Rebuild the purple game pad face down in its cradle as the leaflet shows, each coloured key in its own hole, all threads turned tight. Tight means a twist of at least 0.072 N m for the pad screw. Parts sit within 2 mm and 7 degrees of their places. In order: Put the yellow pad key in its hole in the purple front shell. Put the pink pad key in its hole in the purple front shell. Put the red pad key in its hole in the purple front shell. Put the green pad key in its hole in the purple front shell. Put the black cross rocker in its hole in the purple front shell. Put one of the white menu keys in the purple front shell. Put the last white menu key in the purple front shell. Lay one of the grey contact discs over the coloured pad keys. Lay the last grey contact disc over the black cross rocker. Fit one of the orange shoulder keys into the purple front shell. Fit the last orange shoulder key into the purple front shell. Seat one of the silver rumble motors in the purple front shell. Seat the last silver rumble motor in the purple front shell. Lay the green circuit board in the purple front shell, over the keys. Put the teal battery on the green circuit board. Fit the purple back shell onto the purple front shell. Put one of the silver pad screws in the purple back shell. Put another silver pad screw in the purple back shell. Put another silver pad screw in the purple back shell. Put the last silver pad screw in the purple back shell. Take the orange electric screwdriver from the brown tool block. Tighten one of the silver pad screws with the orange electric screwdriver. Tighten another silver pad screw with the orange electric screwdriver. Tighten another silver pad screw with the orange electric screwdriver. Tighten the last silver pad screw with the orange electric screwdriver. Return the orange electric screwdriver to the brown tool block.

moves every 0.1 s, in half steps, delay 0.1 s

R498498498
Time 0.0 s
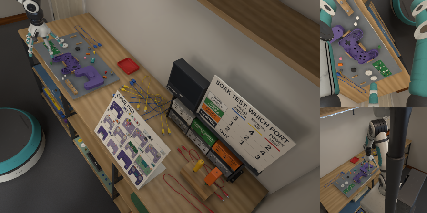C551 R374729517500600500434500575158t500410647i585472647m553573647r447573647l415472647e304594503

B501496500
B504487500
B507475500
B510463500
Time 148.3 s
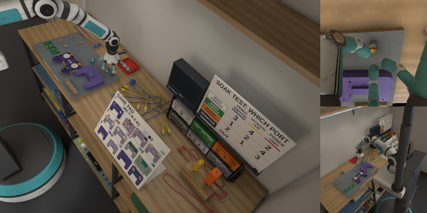C551 R465782541500600500481500402025t500479632i613464629m512517633r488516633l388463630e393657503

R498498500502426500500
R498498498500426500500
R498498498500426500500
R498498498500424500500
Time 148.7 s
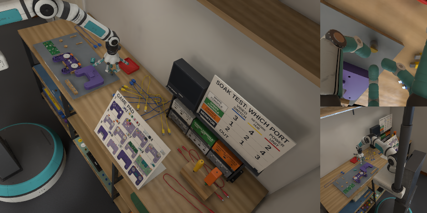C551 R465782541500600500538500407025t500479632i613464629m512517633r488516633l388463630e393657503

R500498498500424500500
R500496500500424500500
R498498498500426500500
R498498498500426500500
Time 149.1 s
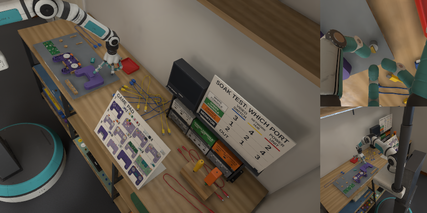C551 R465781541500600500583500444025t500479632i613464629m512517633r488516633l388463630e393657503

R498498498500426500500
R498498500500434500500
R498498500500446500500
R498498498500458500500
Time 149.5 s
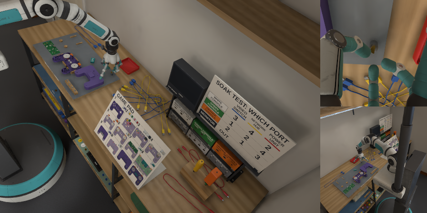C551 R465782541500600500600500491025t500479632i613464629m512517633r488516633l388463630e393657503

R498498498500470500500
R500498498500484500500
hold
hold
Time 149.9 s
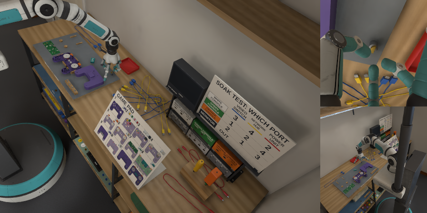C551 R465782541500600499600500506025t500479632i613464629m512517633r488516633l388463630e393657503

hold
R498510498502490500500
R498524498502482500500
R498534498500484500500
R500536498500490500500
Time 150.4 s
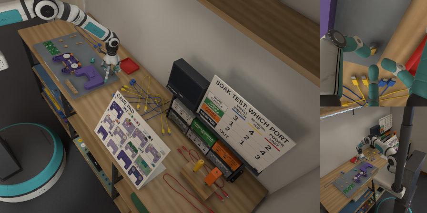C551 R465785541500600500599500514025t500479632i613464629m512517633r488516633l388463630e394661503

R500530498
R498518498
R498506500
R498500500
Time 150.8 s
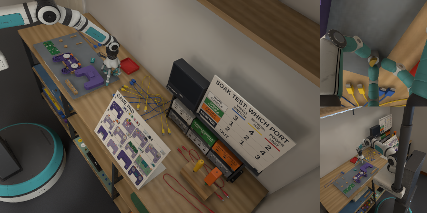C551 R465791541500600500599500517025t500479632i613464629m512517633r488516633l388463630e394665504

hold
Rt500502500m499498500r501498500
Rt500505500m497496500r503496500
Rm497496500r503496500
Rt500505500m497496499r503496499
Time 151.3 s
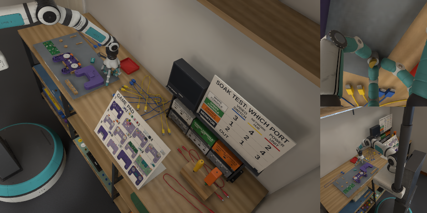C551 R465791541500600500599500517020t500482632i613464629m511515633r490514633l388463630e394665504

Rt500505500m497495499r503496499
Rt500499500m497496500r500500499
Rt500501499i499500501m499499499r501498499
Rt500502498i496501504m499499498r502498498l502501502
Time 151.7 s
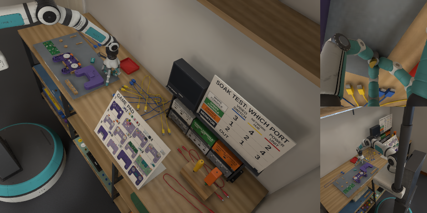C551 R465791541500600500599500517015t500484633i613464629m509512634r491513633l388463630e394665504

Ri495501505m500500498l504501503
Rt500503498r501498499l504502504
Rl503501503
hold
